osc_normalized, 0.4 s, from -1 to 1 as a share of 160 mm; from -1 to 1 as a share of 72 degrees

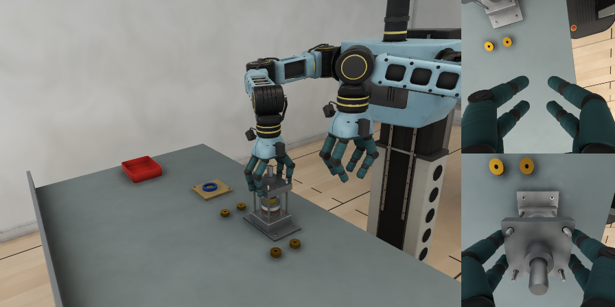R 523 -4 123, -1 0 -100, -100 1 1, 73, tips 19 -44 131, 19 45 132, -19 45 132, -19 -44 132. L 469 191 211, 0 -1 -100, -96 27 0, 22, tips 19 19 131, 19 -19 131, -19 -19 131, -19 19 131. Base. Camera 1025 622 530, -49 -79 -37, -83 55 -6

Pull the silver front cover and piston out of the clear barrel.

[0.001, 0.000, 0.087, 0.000, 0.000, 0.000, -0.05, 0.000, -0.108, 0.039, 0.000, 0.149, 0.095, 0.000, 0.148, 0.091, 0.000, -0.150, 0.092, 0.000, 0.000, 0.000, 0.000, 0.000, 0.000, 0.60, 0.000, 0.000, 0.000, 0.000, 0.000, 0.000, 0.000, 0.000, 0.000, 0.000, 0.000, 0.000, 0.000, 0.000, 0.000]
